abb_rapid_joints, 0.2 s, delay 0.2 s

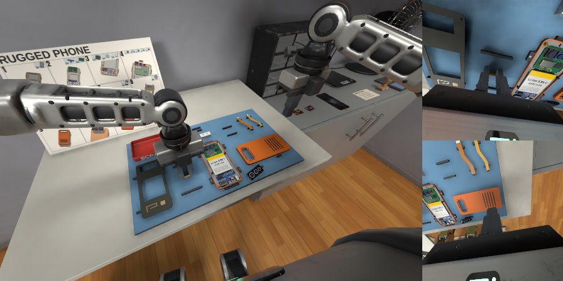R joints 78 67 -64 108 90 -106 30, 408 -328 140, 0 0 -100, 16 -99 0, 0. L joints 93 13 -104 100 97 -76 -86, 358 -9 23, -12 -2 -99, 16 -99 0, 16. Torso joints 388. Base. Head -15 47. Camera 117 -20 410, 65 -17 -74, -26 -97 0
T_ROB_R: MoveAbsJ [77.7,67.1,-63.7,107.6,90.0,-105.7,30.4], vmax, fine, tool0;
T_ROB_R: g_MoveTo 0.0;
T_ROB_L: MoveAbsJ [92.6,13.4,-104.3,99.9,97.2,-75.6,-86.5], vmax, fine, tool0;
T_ROB_L: g_MoveTo 15.6;
Set_torso [387.6];
Set_base [0.0,0.0,0.0];
Set_head [-14.9,47.5];

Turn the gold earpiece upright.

T_ROB_R: g_MoveTo 0.2;
T_ROB_L: g_MoveTo 30.6;
Set_base [-0.1,-0.1,0.0];
Set_head [-15.0,47.4];
